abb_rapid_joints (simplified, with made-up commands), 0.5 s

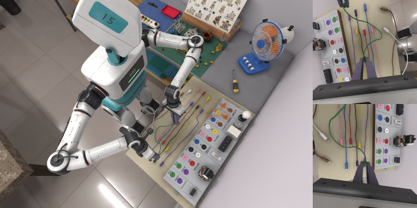R joints 114 68 -119 127 -107 65 -12, 457 -274 109, 40 5 -91, 89 -27 38, 12. L joints 97 16 -96 105 -99 73 -9, 445 -38 110, 25 -19 -95, -95 15 -28, 12. Torso joints 327. Base. Camera 564 -332 1096, -26 31 -91, 84 54 -6
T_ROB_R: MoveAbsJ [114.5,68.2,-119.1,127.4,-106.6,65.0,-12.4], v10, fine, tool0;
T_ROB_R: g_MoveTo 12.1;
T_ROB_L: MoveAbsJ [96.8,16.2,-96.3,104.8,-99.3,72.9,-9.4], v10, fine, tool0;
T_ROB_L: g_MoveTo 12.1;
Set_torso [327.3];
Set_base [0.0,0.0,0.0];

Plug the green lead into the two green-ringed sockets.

T_ROB_R: MoveAbsJ [103.0,81.0,-119.6,122.8,-126.1,31.6,-7.5], v150, fine, tool0;
T_ROB_R: g_MoveTo 0.1;
T_ROB_L: MoveAbsJ [85.0,11.1,-94.7,98.1,-123.2,50.0,-3.8], v300, fine, tool0;
T_ROB_L: g_MoveTo 0.1;
